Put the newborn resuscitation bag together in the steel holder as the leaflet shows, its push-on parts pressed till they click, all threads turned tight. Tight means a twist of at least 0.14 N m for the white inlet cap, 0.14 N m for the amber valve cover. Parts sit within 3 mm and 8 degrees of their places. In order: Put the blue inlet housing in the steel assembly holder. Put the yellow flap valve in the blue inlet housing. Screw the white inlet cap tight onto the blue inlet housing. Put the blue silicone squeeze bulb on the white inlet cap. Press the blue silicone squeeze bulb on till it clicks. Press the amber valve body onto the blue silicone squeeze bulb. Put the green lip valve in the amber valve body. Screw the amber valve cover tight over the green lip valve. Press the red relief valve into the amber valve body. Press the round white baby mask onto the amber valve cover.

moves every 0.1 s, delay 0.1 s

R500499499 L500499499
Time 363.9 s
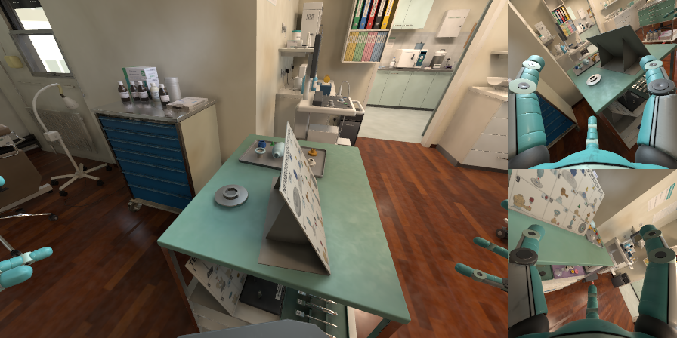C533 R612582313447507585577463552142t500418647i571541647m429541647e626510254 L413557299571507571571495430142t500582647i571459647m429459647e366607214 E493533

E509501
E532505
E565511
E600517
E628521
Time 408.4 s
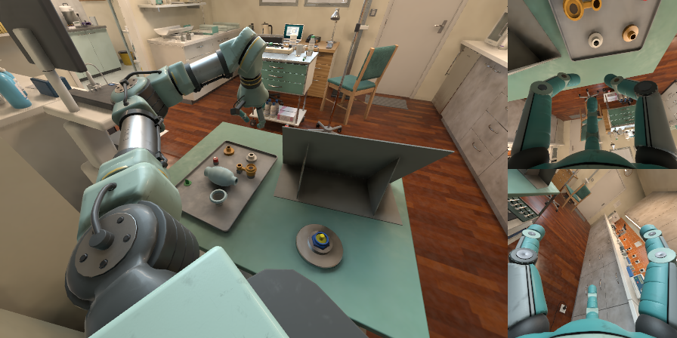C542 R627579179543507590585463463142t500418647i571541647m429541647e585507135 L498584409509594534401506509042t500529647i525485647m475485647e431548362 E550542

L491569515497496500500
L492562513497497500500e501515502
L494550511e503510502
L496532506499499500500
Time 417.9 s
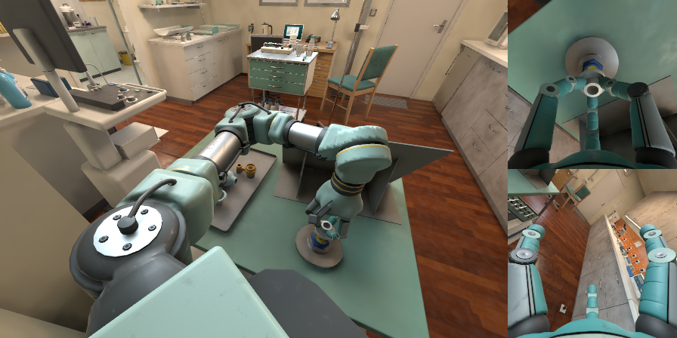C542 R627579179543507590585463463142t500418647i571541647m429541647e584507135 L543611320500600501407500536022t500520646i516491646m484491647e490563365 E550542

L498519500
L499516500500504500500t500485493i483511491m518512489
L499511500500523500500t500486493i485510492m516511490
L499506500500545500500t500487494i486509493m515511491
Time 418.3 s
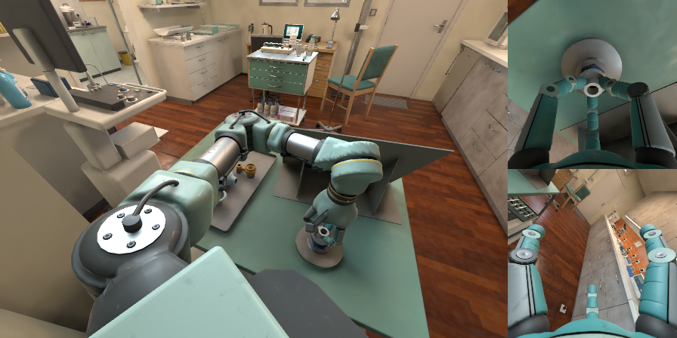C542 R627579179543507590585463463142t500418647i571541647m429541647e584507135 L542618320500600501407500537022t500520646i516491646m484491647e489568364 E550542

L498501500500563500500t500488494i487508493m514510492
L498500501500571500500t500489495i488508494
L498500501500574500500m514509492
L498500501500575500500i488509494
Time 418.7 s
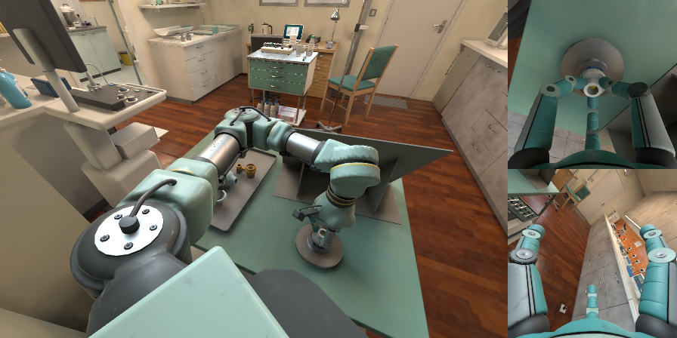C542 R627579179543507590585463463142t500418647i571541647m429541647e584507135 L543619320500600500441500581022t500520646i516490646m483491646e489564365 E550542

L498500501500575500500t500488495
L499500501500575500500
L499500501500575500500
L499500500500575500500
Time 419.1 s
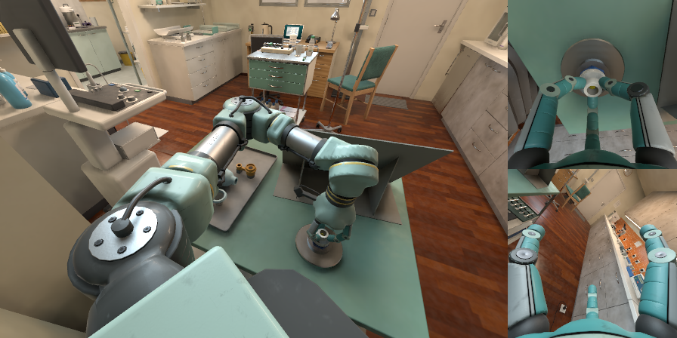C542 R627579179543507590585463463142t500418647i571541647m429541647e584507135 L543619320500600500519500598022t500520646i516490646m483491646e489558366 E550542

L499500500500575499500
L499500500500575499500
L499500500500575499500e503479498
L499500500500575500500
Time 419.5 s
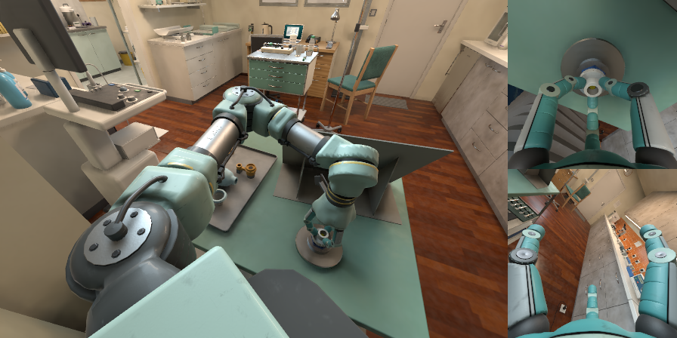C542 R627579179543507590585463463142t500418647i571541647m429541647e584507135 L543619320500600499585500553022t500520646i516490646m483491646e489552365 E550542

L499500500500575500500
L499500500500575500500
L499500500500575500500
L499500500500575500500
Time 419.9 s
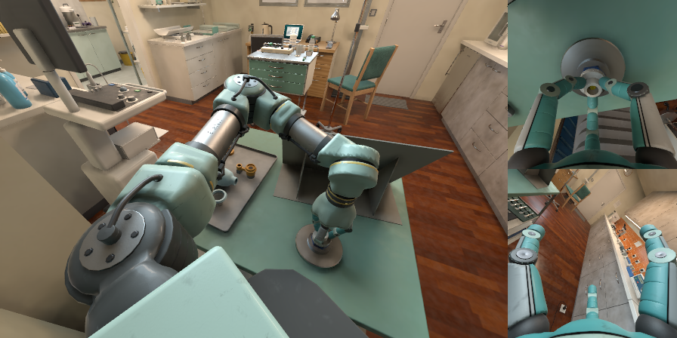C542 R627579179543507590585463463142t500418647i571541647m429541647e584507135 L543620320500600500597500474022t500520646i516490646m483491646e490545365 E550542

L499500500500575500500
L498500500499575500500
L498500500499575500500
L498500500499575500500i488510493m515508492
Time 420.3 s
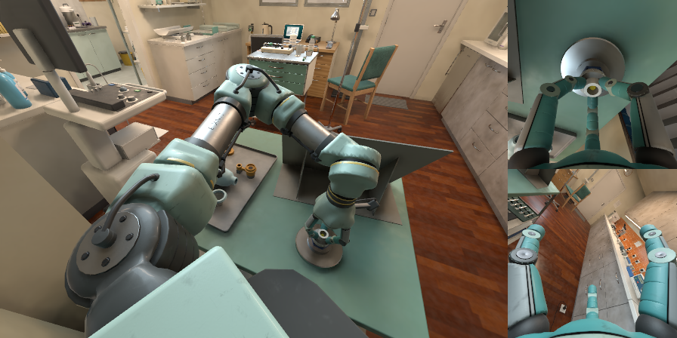C542 R627579179543507590585463463142t500418647i571541647m429541647e584507135 L543620320500600500547500412023t500520646i516490646m483491646e492540363 E550542

L498500500500575500500
L498500499500575500500
L498500500500575500500
L498500500500575500500e507483493
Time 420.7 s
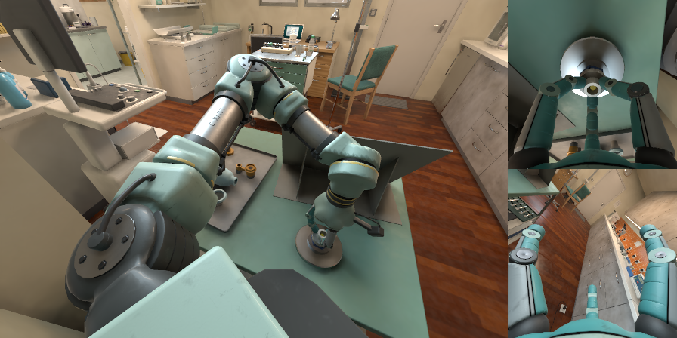C542 R627579179543507590585463463142t500418647i571541647m429541647e584507135 L543620320499600500467500406023t500520646i517491646m484490646e492535362 E550542

L498500500500575500500
L498500500500571500500
L498500500500552500500
hold
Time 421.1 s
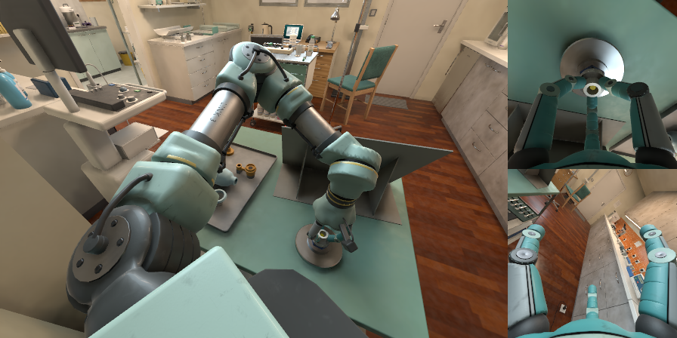C542 R627579179543507590585463463142t500418647i571541647m429541647e584507135 L543620320500600500409500459022t500520646i517491646m484490646e494530360 E550542

hold
hold
hold
hold
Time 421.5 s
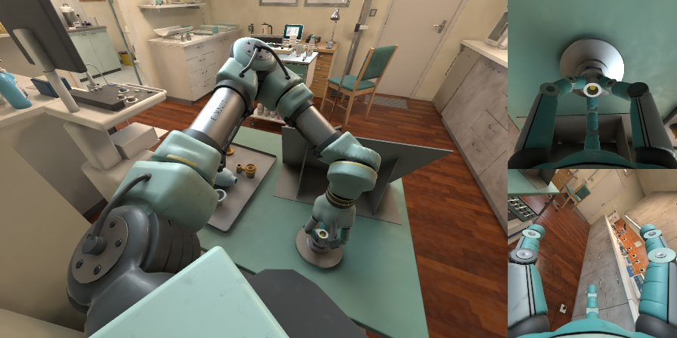C542 R627579179543507590585463463142t500418647i571541647m429541647e584507135 L543620320500600500401500484022t500520646i517491646m484490646e494529360 E550542

Lt500494498i493505497m507505497
Lt500499500i499500500m501500500
Lt500502500i501499500m499499500
Lt500503500i502499500m498499500
Lt500504500i503499500m497499500
Li503499500m497499500
Li504499500m496499500
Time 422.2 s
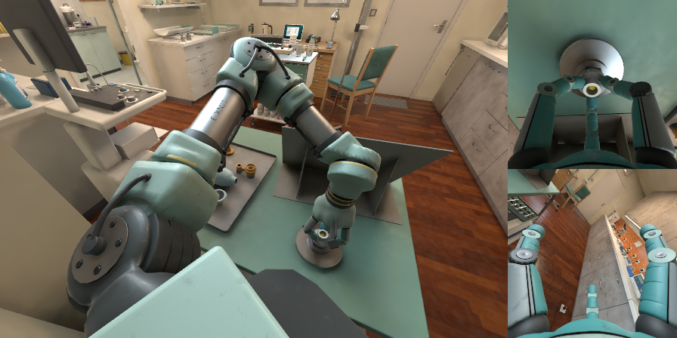C542 R627579179543507590585463463142t500418647i571541647m429541647e584507135 L542620320500600500401500484028t500523647i519489646m482488646e494529360 E550542

L499500500500500500500m496499500
Li504499500
Li503499501
L499499500500488500500t500508500i511494501m490494501
L499499500500466500500t500511500i514492501m486492501
L499499500500444500500i515491500
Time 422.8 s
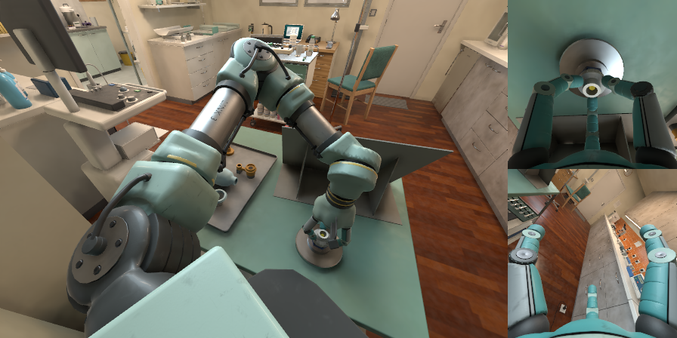C542 R627579179543507590585463463142t500418647i571541647m429541647e584507135 L543620320500600500402500482035t500526647i522488646m478487646e495529360 E550542

L499499500500431499500i507495500m496498500
L499499500500426499500i499500500
L498499500500424499500i496502500
L499499500500424500500m502501500
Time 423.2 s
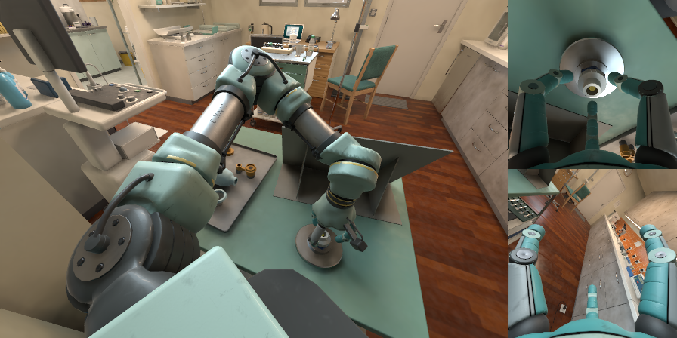C542 R627579179543507590585463463142t500418647i571541647m429541647e584507135 L542620320500600500433500426059t500535647i535480646m467481647e493533361 E550542

L498499501500424500500
L499499501500424500500
L499499500500424499500
L499499500500424499500
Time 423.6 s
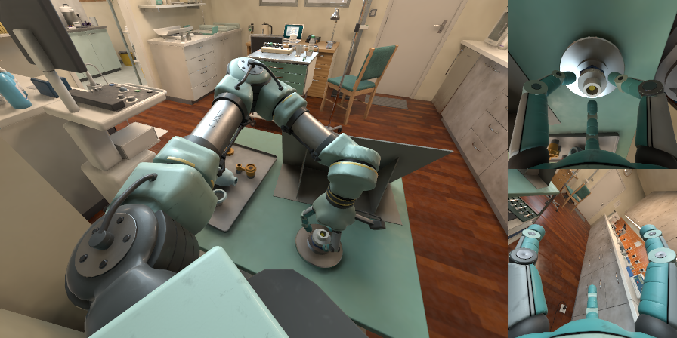C542 R627579179543507590585463463142t500418647i571541647m429541647e584507135 L542620320500600500510500400055t500535647i531482646m469482647e492538363 E550542

L499499500500424499500e497514503
L498500500500424500500
L498500500500424500500
L499501499500425500500
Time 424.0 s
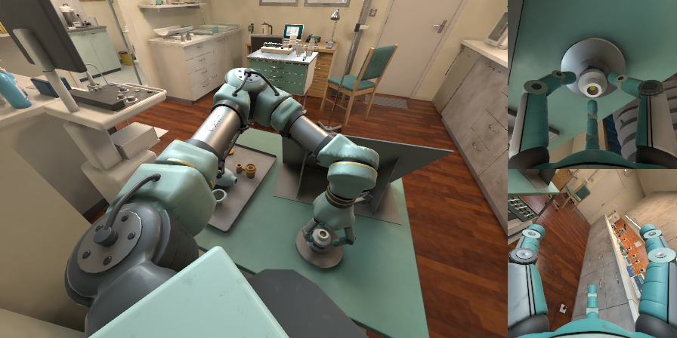C542 R627579179543507590585463463142t500418647i571541647m429541647e584507135 L543620320500600500580500441055t500535647i531482646m469482647e491543364 E550542

L499501500500425500500
L499502500500424500500
L498502500500424500500
L498503500500424500500
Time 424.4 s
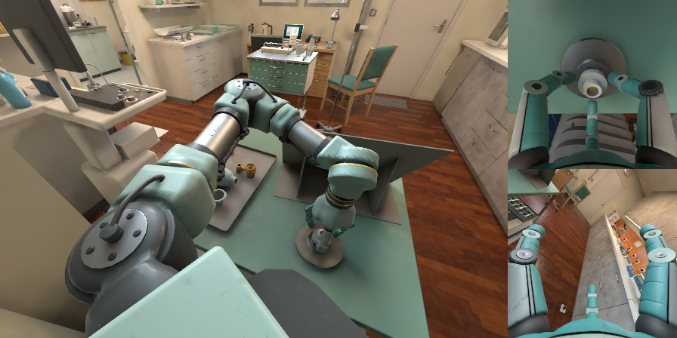C542 R627579179543507590585463463142t500418647i571541647m429541647e584507135 L543620320500600500598500519055t500535647i531482646m469482647e490549365 E550542

L498502500500424500500
L499502500500424500500
L499502500500424500500
L499503500500424500500
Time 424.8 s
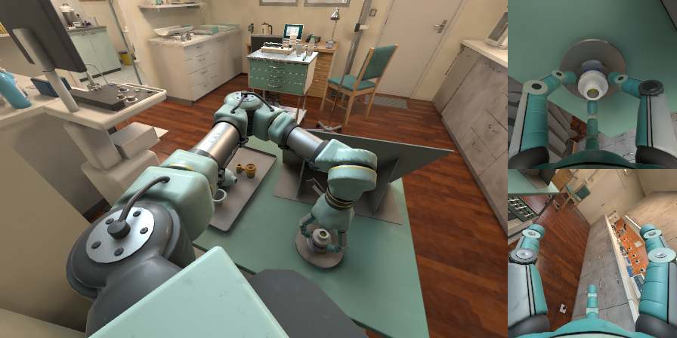C542 R627579179543507590585463463142t500418647i571541647m429541647e584507135 L542621320500600500552500586055t500535647i531482646m469482647e489556365 E550542

L499503500500425500500
L499502500500425500500
L499501500500425500500
L499500500500436500500t500495500i496502500m505503500
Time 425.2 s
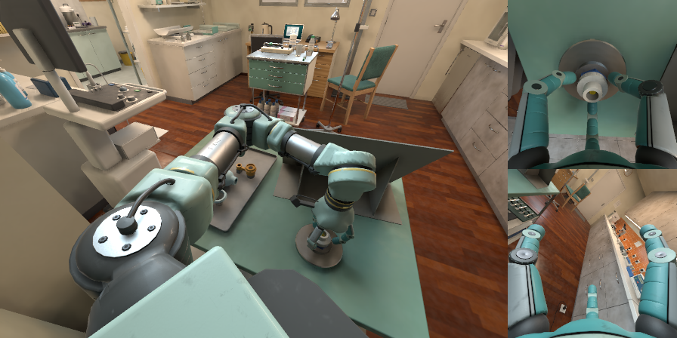C542 R627579179543507590585463463142t500418647i571541647m429541647e584507135 L543623320500600500472500596055t500535647i531482646m469482647e489564365 E550542

L499499500500458500500
Lt500495500i496502500
L498499500t500497500i496502500
Lt500495499i495503499m506504498
